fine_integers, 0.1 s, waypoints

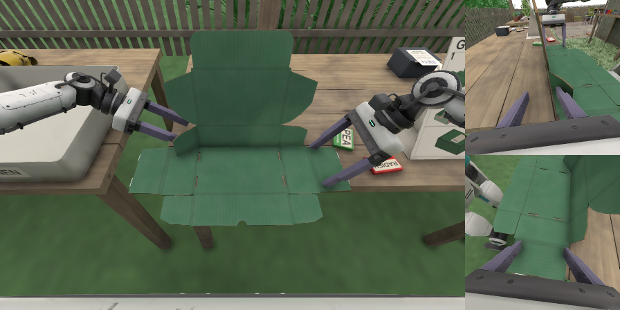R 455 -241 819, -2 51 -86, 100 4 0, 110. L 554 145 839, -2 -85 -52, -100 -2 8, 72. Base. Head 0 53. Camera 142 1 1262, 61 0 -79, 0 -100 0
45465,-24118,81884,-18709,-19528,-5193,11028,55380,14525,83901,16359,-15356,8335,7151,0,0,0,-6,9214

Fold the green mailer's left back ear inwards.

45466,-24200,80100,-19064,-19422,-5111,11024,53379,12527,83901,16264,-15307,8313,7307,-25,-1,-2,-3,9209
